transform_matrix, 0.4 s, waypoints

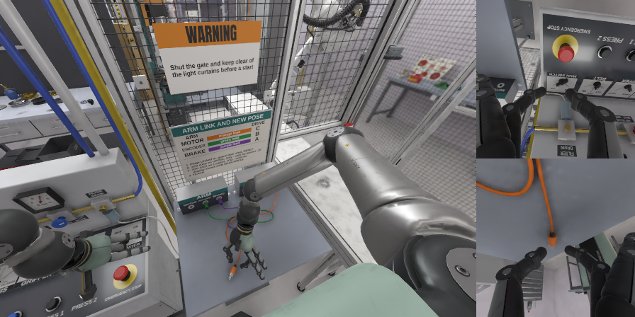R 335 -109 915, -33 33 -88, -71 -71 0, 28, tips 0 -24 145, 23 103 129, 0 23 146, -23 103 129. L 451 252 1080, 34 0 -94, 0 100 0, 30, tips 0 25 145, 23 -101 131, 0 -23 147, -23 -99 132. Base. Head -22 42. Camera 133 -30 1641, 69 -28 -67, -38 -93 0
right matrix: 0.625 -0.705 -0.335 0.335 -0.621 -0.709 0.334 -0.109 -0.473 -0.001 -0.881 0.915; gripper: 0.028; thumb: 0.000 -0.024 0.145; index: 0.023 0.103 0.129; middle: 0.000 0.023 0.146; ring: -0.023 0.103 0.129
left matrix: -0.942 -0.002 0.336 0.451 -0.002 1.000 0.002 0.252 -0.336 0.001 -0.942 1.080; gripper: 0.030; thumb: 0.000 0.025 0.145; index: 0.023 -0.101 0.131; middle: 0.000 -0.023 0.147; ring: -0.023 -0.099 0.132
base: 0.000 0.000 0.000
head: -0.387 0.733

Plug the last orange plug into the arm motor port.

right matrix: 0.623 -0.708 -0.331 0.329 -0.624 -0.706 0.336 -0.103 -0.472 -0.003 -0.882 0.906; thumb: 0.000 -0.025 0.145; index: 0.023 0.102 0.130; middle: 0.000 0.022 0.146
left matrix: -0.942 -0.002 0.336 0.451 -0.002 1.000 0.001 0.252 -0.336 0.000 -0.942 1.080; index: 0.023 -0.103 0.129; middle: 0.000 -0.022 0.146; ring: -0.023 -0.103 0.128
head: -0.385 0.733
